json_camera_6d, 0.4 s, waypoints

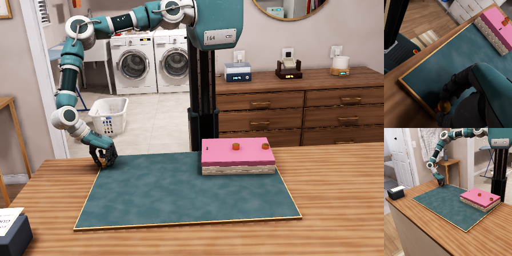R -316 125 1241, 4 92 40, 97 -14 22, 17, tips 15 27 124, 24 60 125, 6 58 125, -10 41 60, -21 40 54. Base. Camera 1495, -4 -92 -39
{"arm": {"position": [-0.316, 0.125, 1.241], "rotation": [-0.258, -0.373, 0.891, 0.965, -0.138, 0.222], "gripper": 0.017, "thumb": [0.015, 0.027, 0.124], "index": [0.024, 0.060, 0.125], "middle": [0.006, 0.058, 0.125], "ring": [-0.010, 0.041, 0.060], "little": [-0.021, 0.040, 0.054]}, "base": [0.000, 0.000, 0.000]}

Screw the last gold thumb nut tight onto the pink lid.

{"arm": {"position": [-0.301, 0.069, 1.216], "rotation": [-0.363, -0.355, 0.862, 0.931, -0.178, 0.318], "gripper": 0.003, "thumb": [0.015, 0.038, 0.121], "index": [0.023, 0.055, 0.124], "middle": [0.006, 0.054, 0.123], "ring": [-0.010, 0.041, 0.057], "little": [-0.021, 0.041, 0.052]}, "base": [0.000, 0.000, 0.000]}
